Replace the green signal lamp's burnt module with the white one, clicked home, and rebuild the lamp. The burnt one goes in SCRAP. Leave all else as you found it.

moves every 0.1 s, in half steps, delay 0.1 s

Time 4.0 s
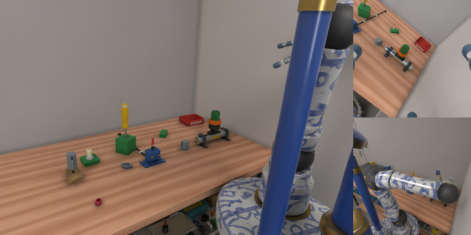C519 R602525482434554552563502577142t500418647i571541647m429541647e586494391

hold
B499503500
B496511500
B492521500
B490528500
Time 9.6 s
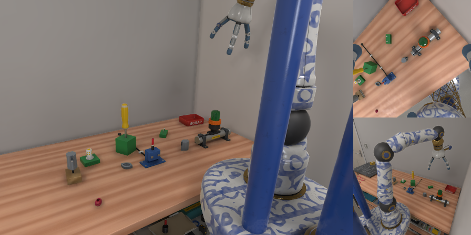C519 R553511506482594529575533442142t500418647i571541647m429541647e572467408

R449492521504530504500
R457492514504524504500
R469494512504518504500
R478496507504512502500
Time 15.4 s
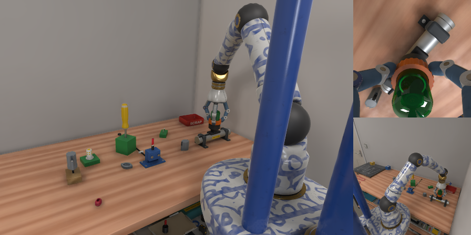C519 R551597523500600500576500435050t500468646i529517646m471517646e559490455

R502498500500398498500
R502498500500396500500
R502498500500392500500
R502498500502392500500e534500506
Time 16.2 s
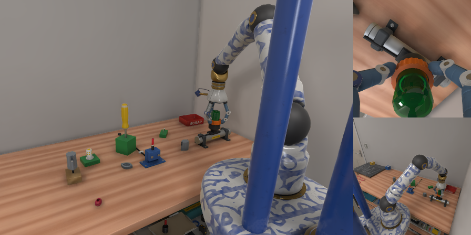C519 R551597523501600500567500574050t500468646i529516646m471517646e571490457

R502496502502394500500
R502496502502394500500e534508504
R500496502502394500500
R502496502500394498500i462479477m539480477
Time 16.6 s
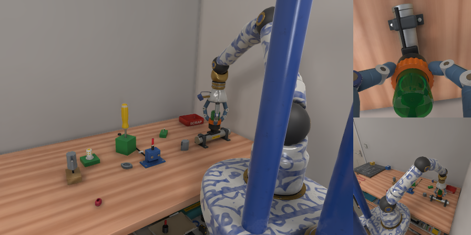C519 R551597523500600500495500600050t500468646i529516646m471517646e577491458

R500496502502394498500
R500496502502394500500
R500496502500392500500e534512508
R500496502500394500500
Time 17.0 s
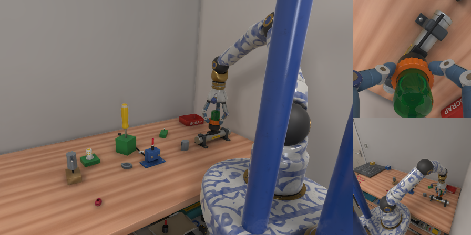C519 R551596523500600500426500567050t500468646i529516646m471517646e583493459

R500496502502394500500
R500496502502394500500
R500496500500394498500
R500496500500392500500e530520508
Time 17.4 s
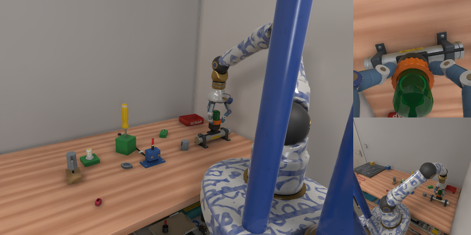C519 R551596523500600500400500496050t500468646i529517646m471517646e589496461

R500496500502394500500
R500496500502394500500i461480477
R500496500500392498500e528522507
R500496500500396500500
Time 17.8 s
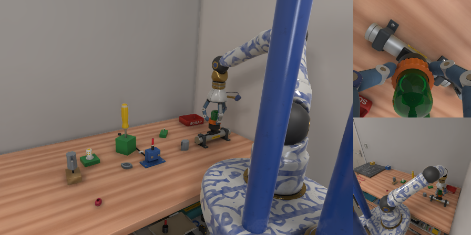C519 R551596523501600500432500427050t500468646i529517646m471517646e595500463

R500496500500414500500
R500496498502438500500
R500496498502466500500
hold
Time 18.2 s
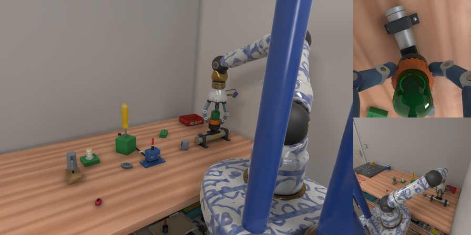C519 R551596523500600500482500402050t500468646i529518646m470517646e599505464

Rt500528487i463479477m540481476
hold
Rt500522491i470483485m532485484
R500496498500502500500t500508498i489494497m512494497
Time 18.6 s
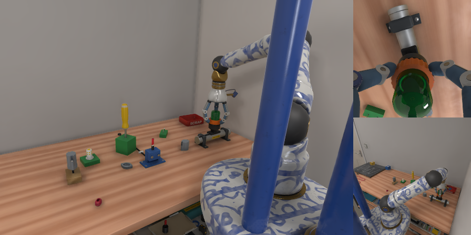C519 R551596523500600500484500401051t500468646i529517646m470517646e599505464

R500496498500504500500t500499500i500501500m499500500
R500498498500506500500t500499500i500501500
R500498498500506500500t500499500i501501500m499500500
R500498500500506500500t500499500i501502500m499501500
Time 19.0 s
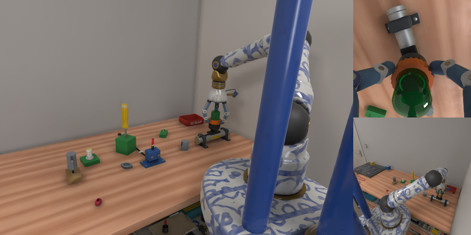C519 R551596523500600500481500402055t500465646i531518647m468518647e599505464

R500498500500508500500t500495500i504503500m496503500
R500500500500520500500t500494500i505503500m495503500
R500500500500538500500i504502500m497502500
R500500500500566500500e490488495
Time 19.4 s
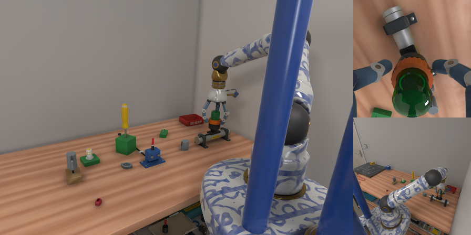C519 R551596523500600500470500405065t500460646i535521647m465520647e598504464

R500500498500592502500
R500500500500604502500
R500498500500606500500
R500498500500606500500
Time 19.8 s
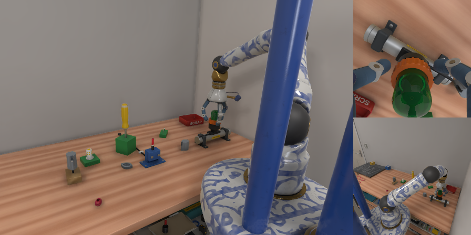C519 R551596523500600500417500444067t500459646i536521647m464521647e595500463

R500498500500608502500e476484493
R500500500500608502500
R500500500498608502500
R500500500498606500500
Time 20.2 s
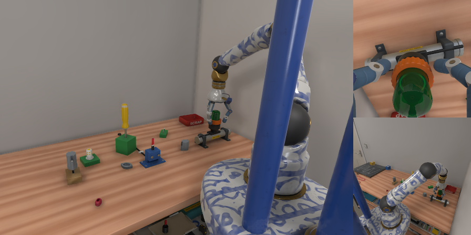C519 R551596523500600500402500520067t500459646i536521647m464521647e589496461

R500498500500606500500
R500498500500608500500
R500500498500606502500e478490493
R500500500500606502500
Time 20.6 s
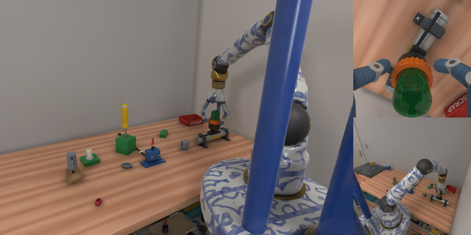C519 R551596523501600500446500584067t500459646i536521647m464521647e582493459

R500500500500606502500
R500498500500608500500
R500500500500608500500
R500500500500608502500
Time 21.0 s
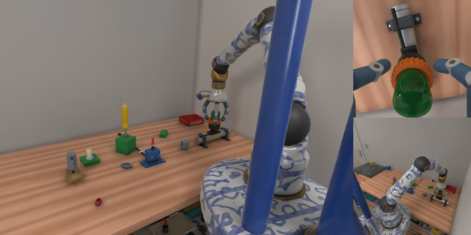C519 R551596523501600500521500598067t500459646i536521647m464521647e576491458

R500500500500606502500e478494495
R500498500500606502500
R500500500500606500500
R500500498500608500500
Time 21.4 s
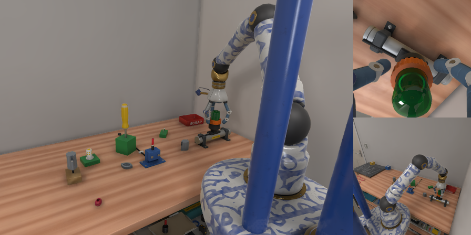C519 R551596523500600500584500554067t500459646i536521647m464521647e571490457

R498500500500608502500
R500498500500606502500
R500500500498606500500e478500497
R500500500498606500500
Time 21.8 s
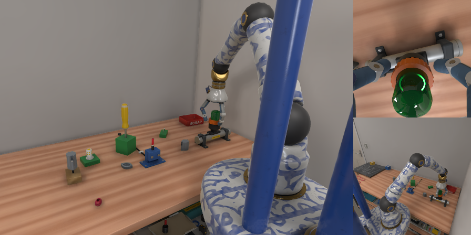C519 R551596523500600500598500478067t500459646i536521647m464521647e564489455

R500500500500604500500
R500500500500586500500
R500500498500562500500
R500500500500534500500
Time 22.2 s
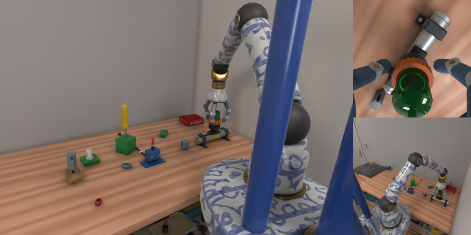C519 R551596523500600500562500421067t500459646i536521647m464521647e559490455

hold
hold
hold
R500500500500496500500t500505500i495497500m505497500
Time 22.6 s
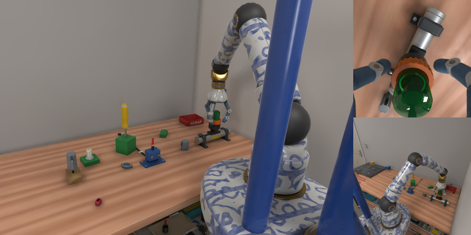C519 R551596523500600500554500416067t500459646i536521647m464521647e558490455

Rt500511500i491494500m509495500
R500500498500494502500t500504500i495497499m506497499
R500500498500492502500i499499500m501499500
R500498498500480500500t500505499i493496498m507496498
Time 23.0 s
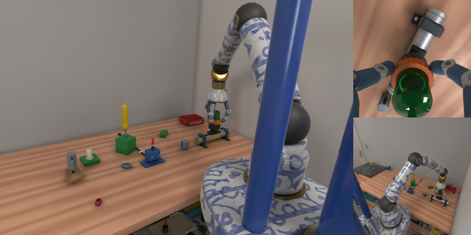C519 R551596523500600500557500418056t500464647i531518647m469517647e558490455

R500498500502462500500t500513497i485491496m515492495
R500498500502432500500t500518494i478487491m522488491
R500498500500408498500
R500498500500394498500
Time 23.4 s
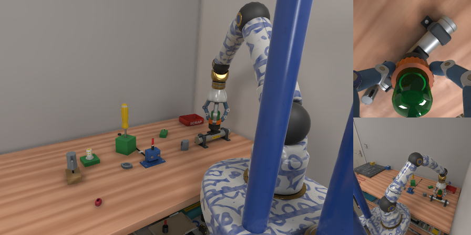C519 R551596523500600500583500444052t500466646i530518646m471516646e560489455

R500496500502392500500e534500504
R500496500502392500500t500515495
R500496500500392500500
R500496500500392498500
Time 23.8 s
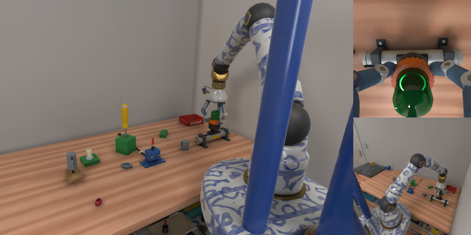C519 R551596523500600500598500519052t500467646i530518646m470516646e566489456

R500496500502392500500
R500496500502394500500i480486491m522490491e534502506
R500496500502392500500
R498496500500390498500
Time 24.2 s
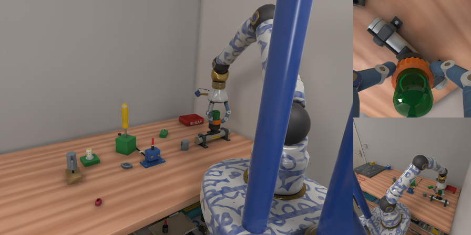C519 R551596523500600500555500583052t500467646i530518646m471516646e572490457

R498496500500390498500
R498496500502392500500
R498494500502392500500
R498494500502392500500e532510506
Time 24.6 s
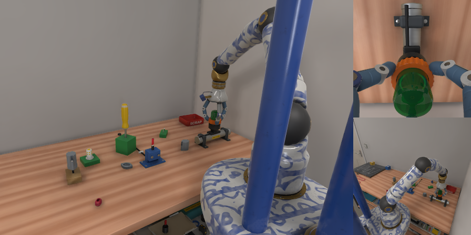C519 R551596523500600500479500598052t500467646i530518646m471516646e578491458

R498494500500392500500
R498494498500392500500
R498494498502392498500
R498494498502392500500
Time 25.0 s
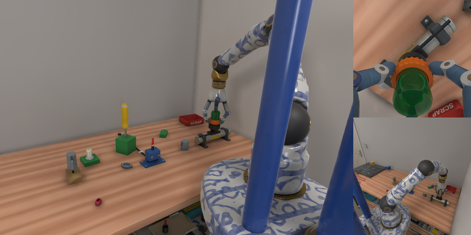C519 R551596523500600500416500554052t500466646i530518646m471516646e585494460

R500494498502390500500e534516506
R500494498500392500500
R500494498500392498500
R500492498502392500500m522491491
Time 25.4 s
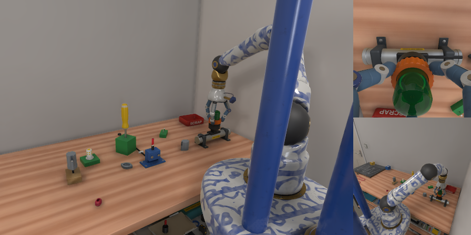C519 R551596523500600500403500477052t500466646i530518646m471516646e591497461

R500492498502392500500
R500492498502392500500e530522506
R500492498500396500500e530524506
R502492498500414500500e522518505
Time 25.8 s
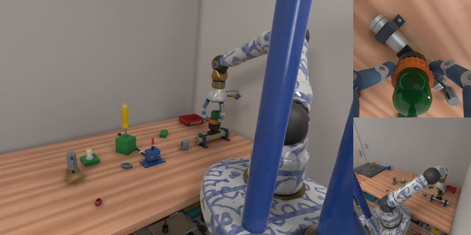C519 R551596523500600500448500414052t500466646i530517646m471516646e596502463

R502492498502438500500e514510503
R502492498502466500500e510504499
hold
hold
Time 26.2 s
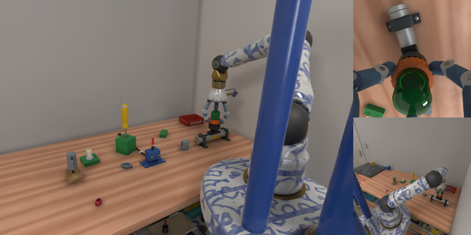C519 R550596523500600500485500401052t500466646i530517646m471516646e600505464

R500498498500500500500
Ri479488491
hold
hold
R500498500
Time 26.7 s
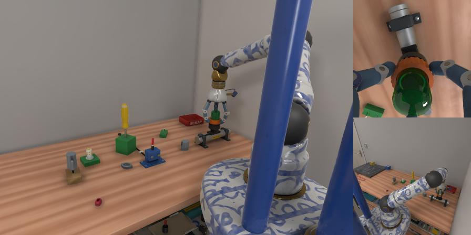C519 R550596523500600500485500401052t500467646i530517646m471516646e600505464

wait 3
Ri480489492m521491492
R502496498500502500500t500507498i490494497m510495497
R502492498500504500500t500499500i500500501m500500501
R502492498500506500500i501501500m499500500
R502494498500506500500t500499500i501501500m499501500
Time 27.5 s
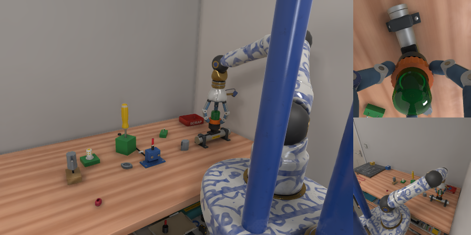C519 R550595523500600500483500401055t500465646i531518647m470517647e600505464

R500496500500506500500t500499500i501501499m499501499
R500498500500508500500t500497499i503502499m498501499
R500500500500520500500t500495500i504502500m495503500
R500500498500538502500
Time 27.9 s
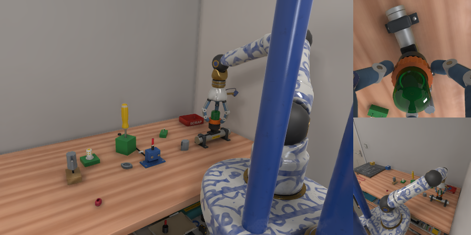C519 R551595523500600500477500403060t500462646i533519646m468518646e599504464

R500500500500568502500m497502500
R500500500500592500500i501501500
R500500500498602500500
R500498500498606502500e478482493
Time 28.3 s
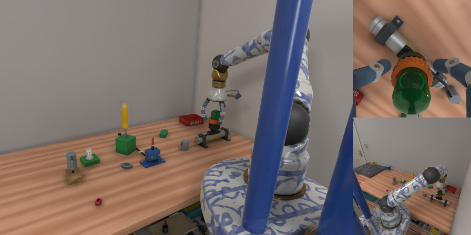C519 R551595523500600500430500428067t500459646i536521646m464521647e596501462

R500500500500608502500
R500500500500608500500
R498500500500608500500
R500500500498608502500e476486493
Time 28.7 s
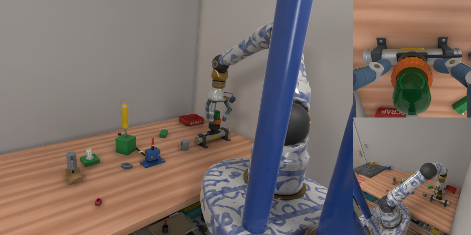C519 R551595523500600500400500499067t500459646i536521646m464521647e590497461

R500500500498608502500
R500500500500606502500
R498498500500606500500
R500498498500606500500e476490493
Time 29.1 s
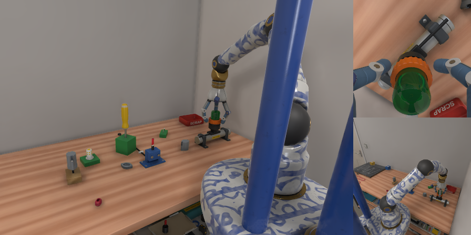C519 R550595523500600500429500571067t500459646i536521646m464521647e584493459

R500500500500608502500
R502500500500608502500
R500500500498606502500
R500500500498608502500
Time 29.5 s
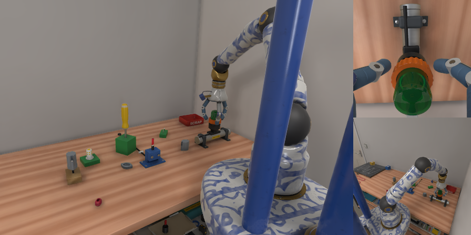C519 R551595523500600500501500600067t500459646i536521646m464521647e578491458

R500500500500608502500
R500500500500606500500
R500500500498606500500
R500500500500606500500e478496495
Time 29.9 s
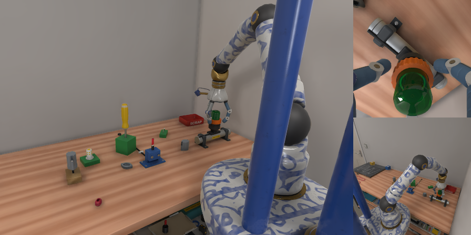C519 R551595523500600500572500570067t500459646i536521646m464521647e572490457

R500500500500606500500
R500500498500606502500
R500500500500608502500
R500500500500608502500
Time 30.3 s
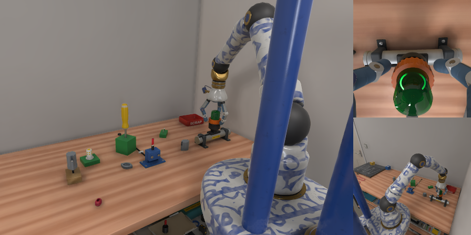C519 R551596523500600500600500499067t500459646i536521646m464521647e567489456

R500500500498606500500
R500500500498604500500
R500500500500586500500
R500500498500562500500
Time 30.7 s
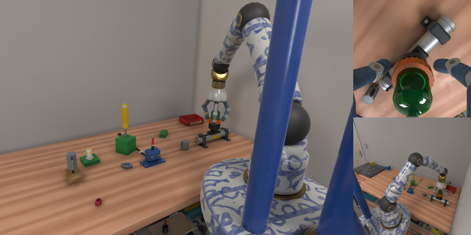C519 R551596523500600500571500430067t500459646i536521646m464521647e560489455

R500500498500534500500
R500500500500512500500
hold
hold
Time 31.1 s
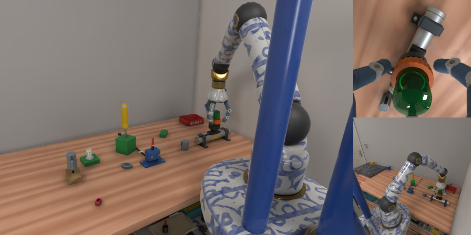C519 R551596523500600500554500416067t500459646i536521646m464521647e558489454

R500500500500496500500t500502500i498499500m502499500
Rt500508500i493496500m507496500
R500500500500494500500t500501500i498499500m502499500
R500500500500492500500t500507499i491495498m509495498
